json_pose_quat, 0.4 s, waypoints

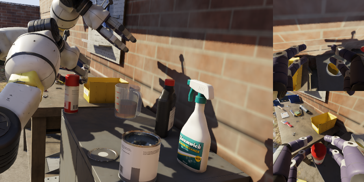R 402 463 180, 1 83 -56, 100 0 1, 45, tips 30 -36 234, 29 35 235, -29 42 235, -29 -41 235. L 599 624 341, 74 35 -57, 42 -91 0, 100, tips 30 63 235, 29 -62 235, -29 -62 235, -29 63 235. Camera 872 -703 390, -14 97 -21, 98 16 10
{"right": {"position": [0.402, 0.463, 0.180], "rotation": [0.330, -0.622, -0.625, -0.337], "gripper": 0.045, "thumb": [0.030, -0.036, 0.234], "index": [0.029, 0.035, 0.235], "middle": [-0.029, 0.042, 0.235], "ring": [-0.029, -0.041, 0.235]}, "left": {"position": [0.599, 0.624, 0.341], "rotation": [0.101, -0.867, -0.190, -0.450], "gripper": 0.100, "thumb": [0.030, 0.063, 0.235], "index": [0.029, -0.062, 0.235], "middle": [-0.029, -0.062, 0.235], "ring": [-0.029, 0.063, 0.235]}}

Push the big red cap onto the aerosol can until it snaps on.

{"right": {"position": [0.403, 0.462, 0.177], "rotation": [0.329, -0.626, -0.625, -0.331], "gripper": 0.078, "thumb": [0.030, -0.053, 0.234], "index": [0.029, 0.053, 0.235], "middle": [-0.029, 0.014, 0.223], "ring": [-0.029, -0.016, 0.224]}, "left": {"position": [0.599, 0.625, 0.340], "thumb": [0.029, 0.064, 0.234], "index": [0.029, -0.063, 0.235], "ring": [-0.029, 0.062, 0.235]}}
